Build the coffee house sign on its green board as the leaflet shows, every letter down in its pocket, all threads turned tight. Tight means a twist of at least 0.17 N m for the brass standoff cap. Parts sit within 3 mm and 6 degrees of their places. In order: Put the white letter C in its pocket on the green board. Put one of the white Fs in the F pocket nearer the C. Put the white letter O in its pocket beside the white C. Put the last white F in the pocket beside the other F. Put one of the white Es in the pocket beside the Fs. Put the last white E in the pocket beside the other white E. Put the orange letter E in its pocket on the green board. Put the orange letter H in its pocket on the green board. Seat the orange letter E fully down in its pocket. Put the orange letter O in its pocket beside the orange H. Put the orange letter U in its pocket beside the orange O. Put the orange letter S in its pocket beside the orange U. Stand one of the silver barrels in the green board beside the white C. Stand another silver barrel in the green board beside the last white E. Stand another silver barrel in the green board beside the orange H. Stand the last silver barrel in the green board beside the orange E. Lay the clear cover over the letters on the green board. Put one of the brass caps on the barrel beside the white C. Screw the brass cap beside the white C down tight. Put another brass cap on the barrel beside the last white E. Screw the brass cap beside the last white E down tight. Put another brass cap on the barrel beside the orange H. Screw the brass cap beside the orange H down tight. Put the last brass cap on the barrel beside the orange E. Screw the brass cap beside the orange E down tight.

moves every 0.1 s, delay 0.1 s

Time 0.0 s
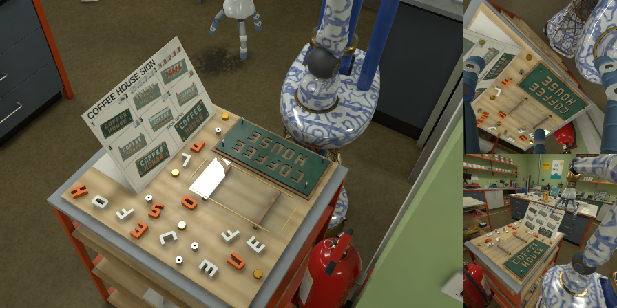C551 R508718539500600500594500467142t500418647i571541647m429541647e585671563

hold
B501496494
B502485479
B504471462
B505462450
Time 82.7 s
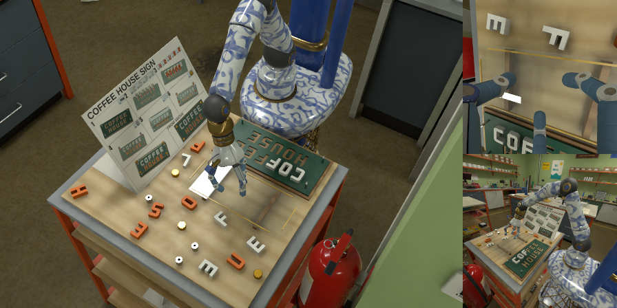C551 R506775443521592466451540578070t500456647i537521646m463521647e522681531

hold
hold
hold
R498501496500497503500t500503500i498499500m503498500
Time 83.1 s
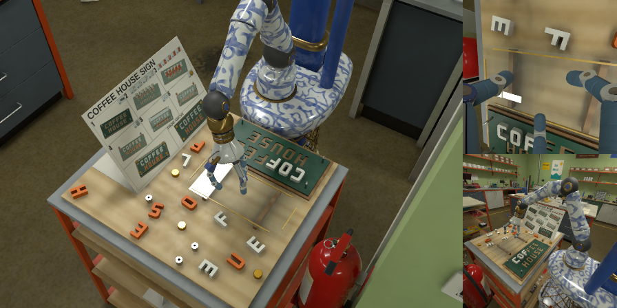C551 R506773443521592466451540578076t500454647i540523646m460523647e522680532

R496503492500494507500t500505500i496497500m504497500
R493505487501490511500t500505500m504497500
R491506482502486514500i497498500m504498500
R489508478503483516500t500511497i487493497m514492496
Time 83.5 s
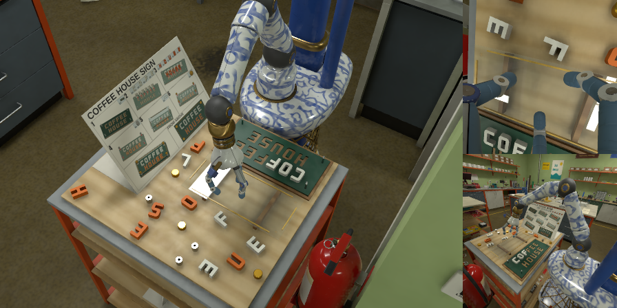C551 R504775439513594469438532571068t500459647i537521646m464521647e522682529

R488508476504481518500t500501500i499500500m501500500
R487508475505480519500
R487509475506480518500
R488509477506482517500
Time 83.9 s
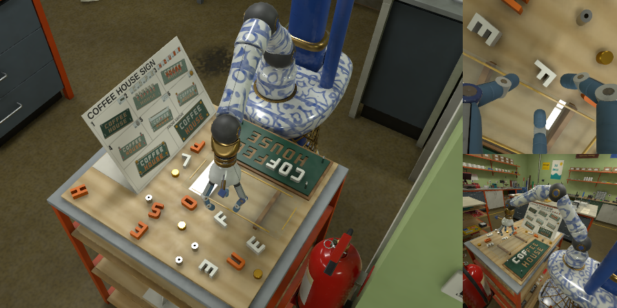C551 R498778428496597477414509551062t500461646i534520646m467519647e523689518

R490508481505484514500t500499500
R494509487504488510500
R495511491503493507500
R498507495501497504500
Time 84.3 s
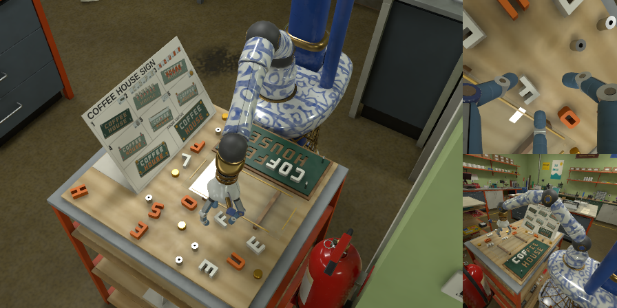C551 R494783421483597482406489532065t500460647i535520646m465520647e525696508

hold
hold
hold
R499509502
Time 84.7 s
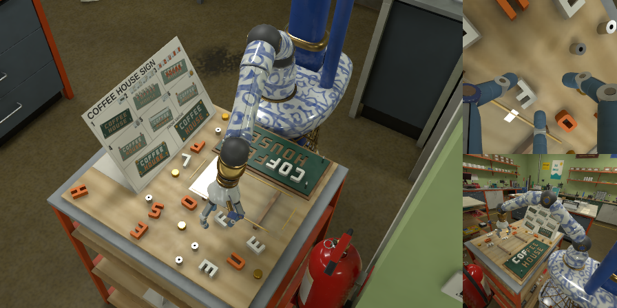C551 R493784421481597482406487530065t500460647i535520646m465520647e525698507

R498517504
R499517503
R500513501
R500507500
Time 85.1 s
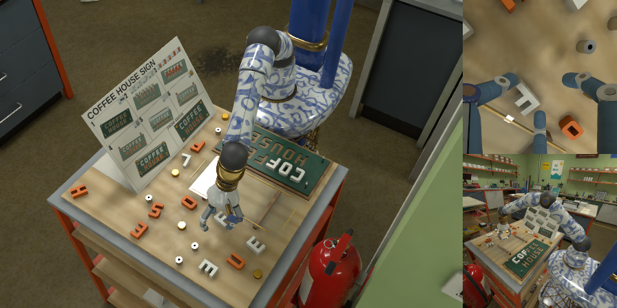C551 R493790421481597482406487530065t500460647i535520646m465520647e525699506

R500502500
hold
hold
Rt500508500m507496500
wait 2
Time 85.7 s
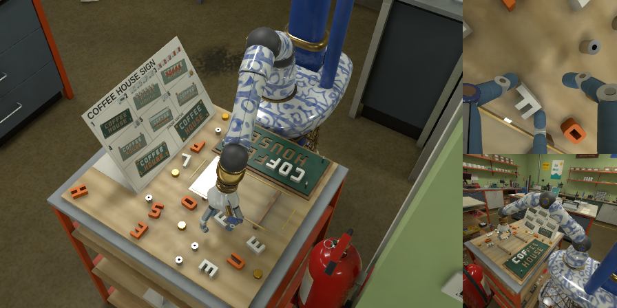C551 R493791421481597482406487530063t500461647i535520646m466519647e525699505

Rt500503500
Rt500504500m504496499
Rt500506499m506495498
Rt500507498m507493497
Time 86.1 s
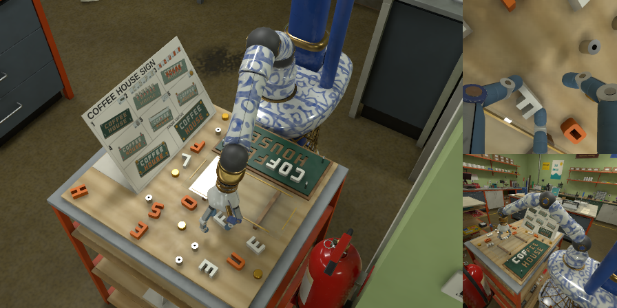C551 R493791421481597482406487530056t500467647i535520646m471518647e525699505

Rt500507498m508492497
Rt500507497m508490496
Rt500507497m509489496
hold
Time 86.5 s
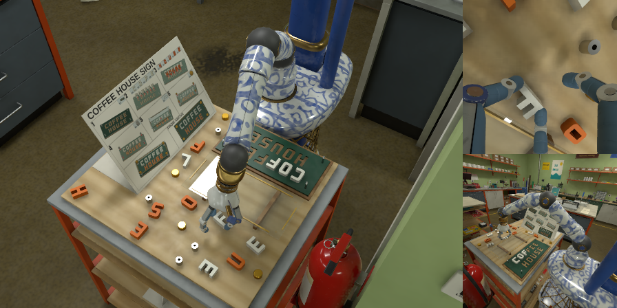C551 R493791421481597482406487530055t500468647i535520646m472518647e525699506

hold
R500491500
R500479501500499500500
R501466502500498500500
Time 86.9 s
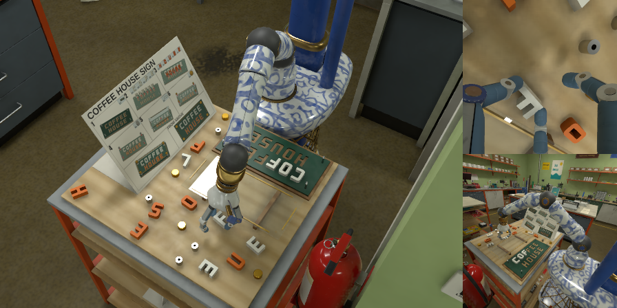C551 R493790421481597482406487530055t500467646i535520646m472517646e525699506

R504460506501494499500
R514470520504483499500
R522486533506472499500
R526495539506466498500
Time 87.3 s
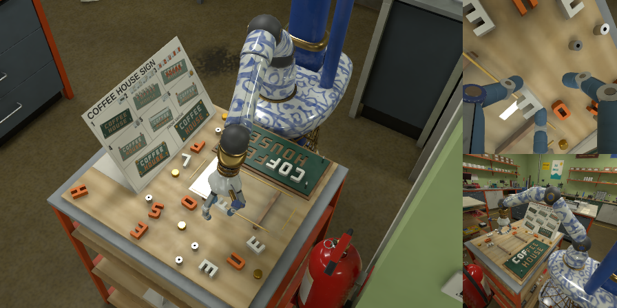C551 R496776426484597482402487518055t500467646i535520646m472517646e526692513

R527499540505465498500
R528500540504465498500
R528501540504464497500
R527501540503464497500
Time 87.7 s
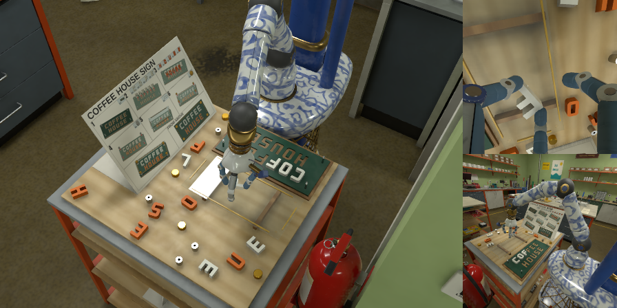C551 R508774443494598483407489466055t500467646i535520646m472517646e527682528

R527501540502465497500
R527500540501465497500
R527500540500464497500
R527501540499465496500
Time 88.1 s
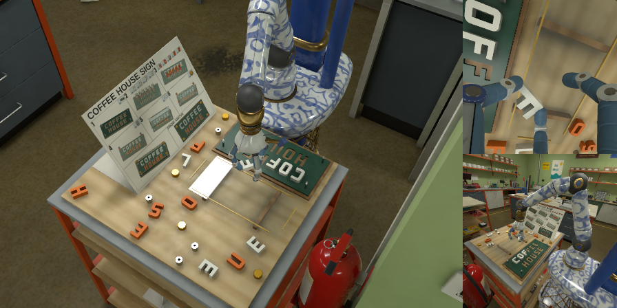C551 R520774460506599485437492423055t500467646i535521646m472517646e529675541

R526504538498466496500
R520515530498473497500
R514526521498482498500
R507526511499490498500
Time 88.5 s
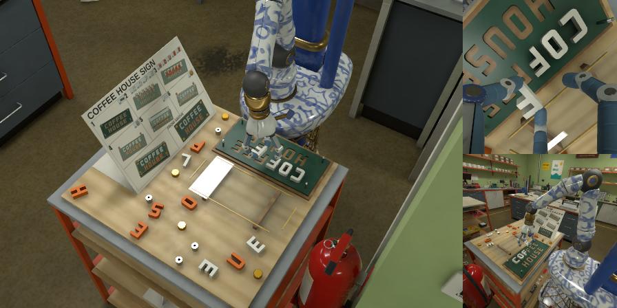C551 R530777476517598487479490403055t500467646i535521646m472517646e535672551

R502520504
R500511501
R500504500
hold
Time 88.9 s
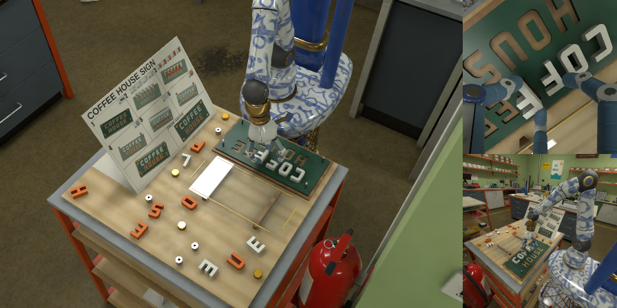C551 R532786479520597487488490401055t500467646i535521646m472517646e532673548

hold
hold
R501500499500501500500
R501500499500501501500
hold
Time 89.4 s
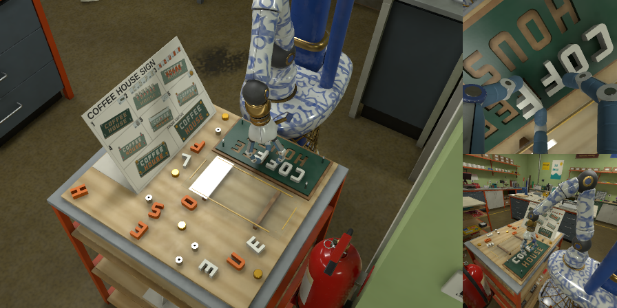C551 R532786478520597487487490401055t500467646i535521646m472517646e532673548

R500500500
R500502500e495501500
R500504500
R500505500
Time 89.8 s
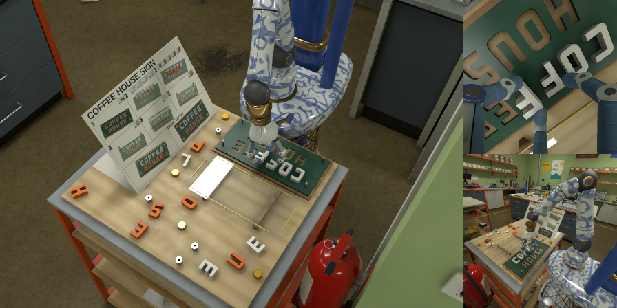C551 R533787478519597487487490401055t500467646i535521646m472517646e531673548

R500505499
R500503500
hold
hold
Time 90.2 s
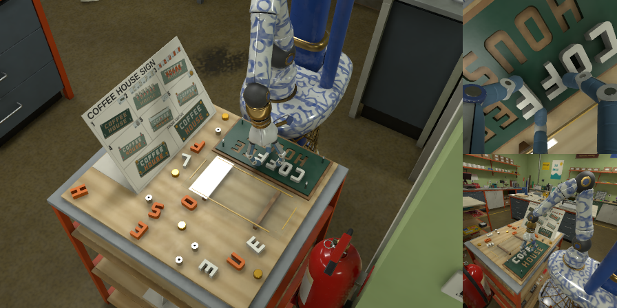C551 R532789478519597487487490401055t500467646i535521646m472517646e530674547

hold
Rt500501500m500499500
Rt500499500m501500500
R500499500i501501500m499500500
Rt500499500i502501500m499500500
